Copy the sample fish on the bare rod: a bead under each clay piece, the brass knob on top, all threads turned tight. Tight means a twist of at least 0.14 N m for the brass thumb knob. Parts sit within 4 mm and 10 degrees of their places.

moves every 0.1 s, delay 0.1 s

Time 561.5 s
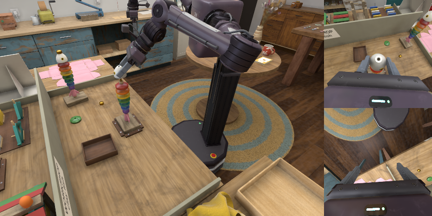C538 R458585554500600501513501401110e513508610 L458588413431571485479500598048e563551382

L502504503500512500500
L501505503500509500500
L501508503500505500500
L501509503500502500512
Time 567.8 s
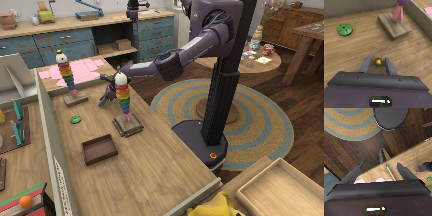C538 R458585554500600501513501401110e513508610 L413657457430571491487500599040e512577413

L501500502500500500500
hold
hold
hold
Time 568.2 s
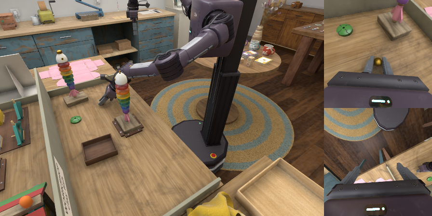C538 R458585554500600501513501401110e513508610 L413657457430571491487500599024e512577413

L501500501500500500493
L501500501500500500504
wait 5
R501499502 L501499501
R501494502e491489487 L502494501e501494500
R502488502e491482487 L501487501e501486500
R502482502e491477487 L501480501e500481500
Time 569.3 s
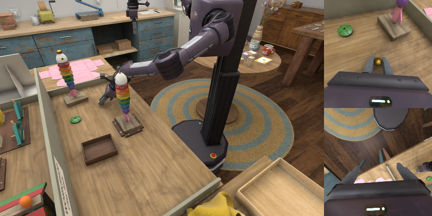C538 R458583554500600501513501401110e513507610 L413655457430571491487500599024e512576413

R502477503e492475486 L502476502e501479499
R501474502e493473485 L501473502e501478498
R501478502e492475485 L501478501e501480499
R501482502e491476486 L501481501e501481499
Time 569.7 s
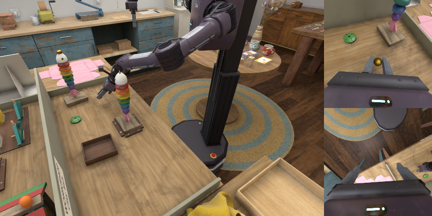C538 R458572554499600501513501401110e513497610 L413644457430571491487500599024e512566412

R501483502e491476486 L501482501e501481500
R501481503e491476486 L501481501e501480500
R502481503e491476486 L502481501e501481499
R502480502e491476486 L502479502e501481499
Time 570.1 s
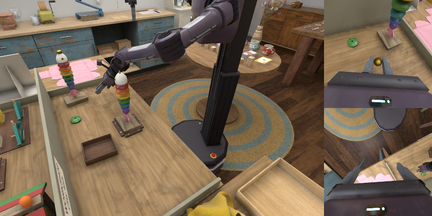C538 R458564554500600501513501401110e514488610 L413636457430571491487500599024e512557413

R502482502e490477486 L501480502e501481500
R501481502e490476486 L501481501e500480500
R501480503e491475485 L501480501e501480499
R501482503e490476485 L501481501e501481499
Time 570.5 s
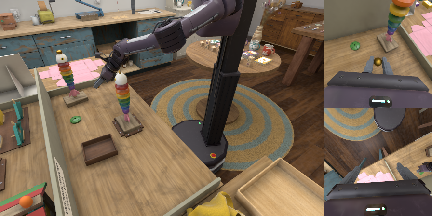C538 R458555554500600501513501401110e513480610 L413627457430571491487500599024e512549413

R502487502e488479486 L502487501e500483501
R502494502e489486486 L502494502e501490502
hold
hold
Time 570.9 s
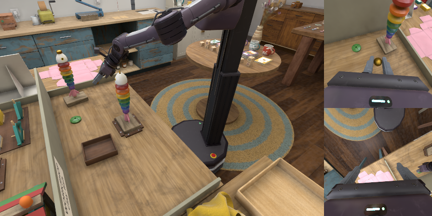C538 R458550554500600501513501401110e513473611 L413622457430571491487500599024e512542413

hold
hold
L508490495500502500500
L515480489500504500500
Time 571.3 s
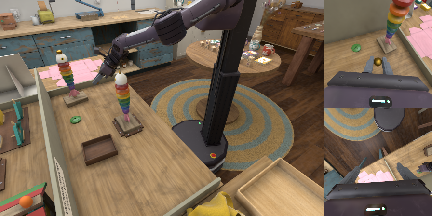C538 R458550554500600501513501401110e513473611 L413622457430571491487500599024e512542413

L522472483500505500500
L526466480500506500500
L528463478500507500500
L529463478500507500500
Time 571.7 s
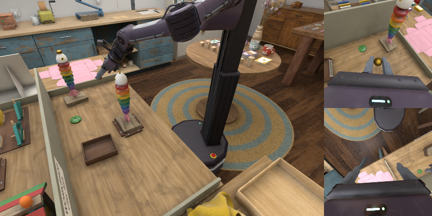C538 R458550554500600501513501401110e513473611 L423609448429571497496500600024e521535401

L529463478500507500500
L528463478500508500500
L528463478499508500500
L529463478499507500500
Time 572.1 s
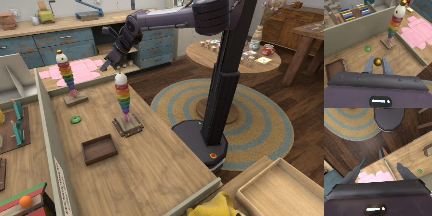C538 R458550554500600501513501401110e513473611 L435592438429570505507500600024e539526388

L529462478500507499500
L529465478500507499500
L531474476500506500500
L532485474500505500500
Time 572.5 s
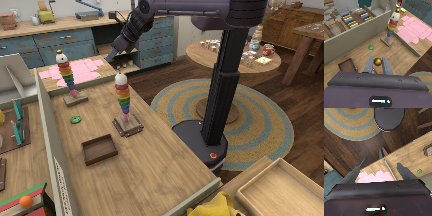C538 R458550554500600501513501401110e513473611 L448577428430571512518501598024e558520382

L532497473
L530508475
L525512480
L519510485
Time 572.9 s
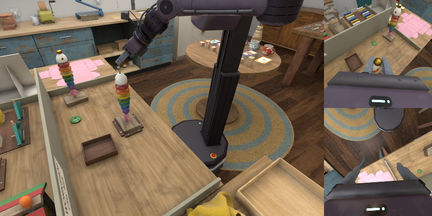C538 R458550554500600501513501401110e513473611 L462577416431571514521500598024e579519382

L511505493
L504502499
hold
hold
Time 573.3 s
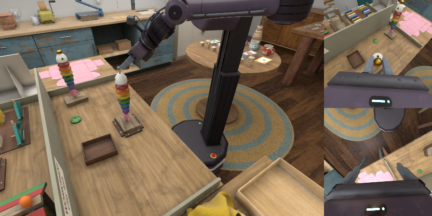C538 R458550554500600501513501401110e513473611 L465579412431571515521500598024e586518383

L492501504500501500500
L483502506
L483504506
L489507505
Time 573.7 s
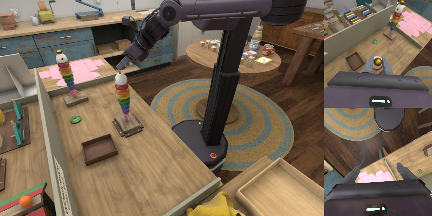C538 R458550554500600501513501401110e513473611 L460580414431571515522500598024e581518382

L496507503
L501504502
L502503501
L502504502
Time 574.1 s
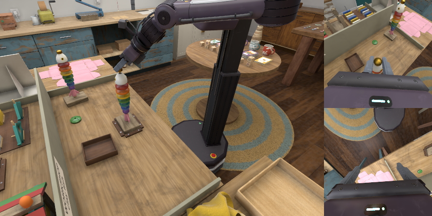C538 R458550554500600501513501401110e513473611 L458582414431571515522500598024e577519382

L501504502
hold
hold
hold
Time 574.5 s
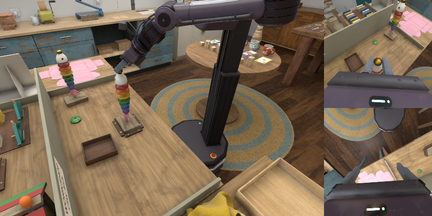C538 R458550554500600501513501401110e513473611 L458583414431571515522500598024e577519382

L502500502500500499515
hold
hold
hold
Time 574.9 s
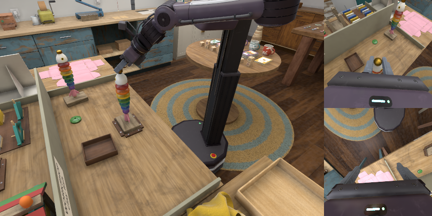C538 R458550554500600501513501401110e513473611 L458583414431571515522500598025e577519382

hold
hold
L500501501500500498500
L500501501499500495500
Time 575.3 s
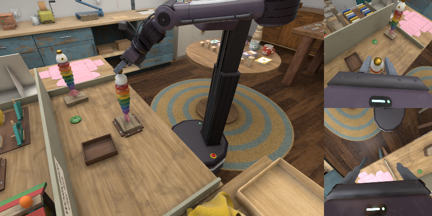C538 R458550554500600501513501401110e513473611 L458583414432571515522500598039e577519382

L501501502498500491500
L502502503497500486500
L502502502496500484500
Re491495486 L502502502496500483500e460496503
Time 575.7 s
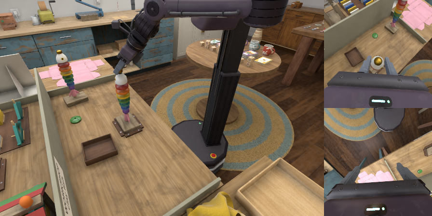C538 R458550554500600501513501401110e513473611 L458584414444582513522500598039e570520381

L502501502496500483500
L502500501495500483500
L504502502495500483500
L504501502496500483500
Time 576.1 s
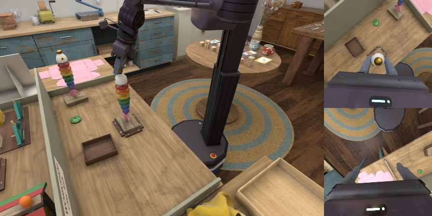C538 R458550554500600501513501401110e513473611 L459585414467594508522500598039e553517383

L503501502496500483500e461489515
L503501503496500483500e461477519
L503499502496500486500e467472520
L503498501497500489500e475477518
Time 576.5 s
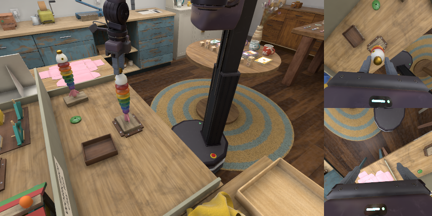C538 R458550554500600501513501401110e513473611 L459585414492600503522499598039e536511389

L503499501498500494500
L502500501499500498500
hold
hold
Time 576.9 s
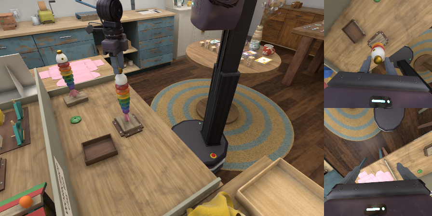C538 R458550554500600501513501401110e513473611 L460585414500600500522500598039e530505394

L502500502500500500480
hold
hold
hold
hold
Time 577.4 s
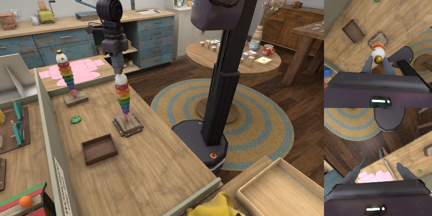C538 R458550554500600501513501401110e513473611 L460585414500600500522500598024e530505394

hold
L501501502500500500493
L501501502500500500504
hold
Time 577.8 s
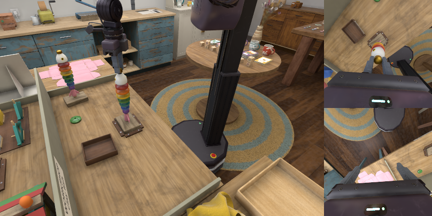C538 R458550554500600501513501401110e513473611 L460585414500600500522500598024e530505394

hold
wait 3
L501501502500521500500e497485506
L501501502500542500500e497478508
L501501501500550500500
